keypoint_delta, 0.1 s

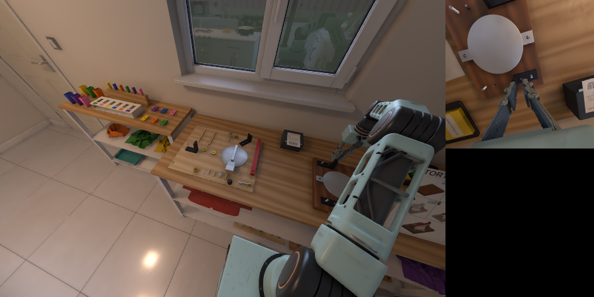R 599 610 480, 0 100 0, -93 0 37, 17. Base. Camera 730, 0 75 66, 100 0 0

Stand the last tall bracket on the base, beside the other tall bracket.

R454481508512500493488500503 B500500500
